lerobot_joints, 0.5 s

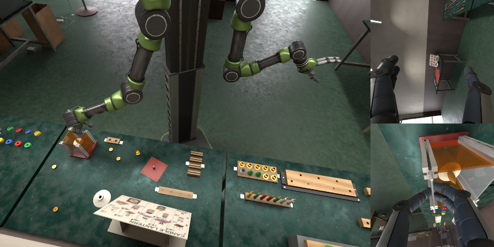R joints 94 18 62 -41 -82 -47, -39 -745 157, -13 -36 -92, 86 -51 8, 0, tips 0 -7 145, 12 7 146, -12 7 146. L joints 59 -5 132 -1 -85 0, 339 663 513, 49 86 -14, -7 -12 -99, 126, tips 0 75 145, 12 -74 147, -12 -74 147. Torso joints 833. Base. Camera 818 -401 1176, -53 24 -81, 38 92 3
{"right_j1.pos": 93.7, "right_j2.pos": 17.6, "right_j3.pos": 61.8, "right_j4.pos": -40.9, "right_j5.pos": -82.4, "right_j6.pos": -47.3, "right_grip.pos": 0, "right_thumb_x.pos": 0.0, "right_thumb_y.pos": -7.1, "right_thumb_z.pos": 145.0, "right_index_x.pos": 11.5, "right_index_y.pos": 6.9, "right_index_z.pos": 146.5, "right_middle_x.pos": -11.5, "right_middle_y.pos": 7.3, "right_middle_z.pos": 145.8, "left_j1.pos": 59.5, "left_j2.pos": -4.9, "left_j3.pos": 132.0, "left_j4.pos": -0.6, "left_j5.pos": -85.2, "left_j6.pos": 0.4, "left_grip.pos": 100, "left_thumb_x.pos": 0.0, "left_thumb_y.pos": 75.2, "left_thumb_z.pos": 145.4, "left_index_x.pos": 11.5, "left_index_y.pos": -74.1, "left_index_z.pos": 146.5, "left_middle_x.pos": -11.5, "left_middle_y.pos": -74.1, "left_middle_z.pos": 146.5, "t1.pos": 832.9, "forward.pos": 0.0, "left.pos": 0.0, "turn_left.pos": 0.0}

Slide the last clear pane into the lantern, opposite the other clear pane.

{"right_j1.pos": 93.8, "right_j2.pos": 17.8, "right_j3.pos": 60.7, "right_j4.pos": -41.0, "right_j5.pos": -81.6, "right_j6.pos": -46.7, "right_grip.pos": 0, "right_thumb_x.pos": 0.0, "right_thumb_y.pos": -9.2, "right_thumb_z.pos": 145.0, "right_index_x.pos": 11.5, "right_index_y.pos": 8.0, "right_index_z.pos": 146.5, "right_middle_x.pos": -11.5, "right_middle_y.pos": 9.4, "right_middle_z.pos": 145.8, "left_j1.pos": 59.5, "left_j2.pos": -5.0, "left_j3.pos": 132.0, "left_j4.pos": -0.6, "left_j5.pos": -85.2, "left_j6.pos": 0.4, "left_grip.pos": 100, "left_thumb_x.pos": 0.0, "left_thumb_y.pos": 75.2, "left_thumb_z.pos": 145.4, "left_index_x.pos": 11.5, "left_index_y.pos": -74.1, "left_index_z.pos": 146.5, "left_middle_x.pos": -11.5, "left_middle_y.pos": -74.1, "left_middle_z.pos": 146.5, "t1.pos": 832.8, "forward.pos": 0.0, "left.pos": -0.2, "turn_left.pos": 0.0}
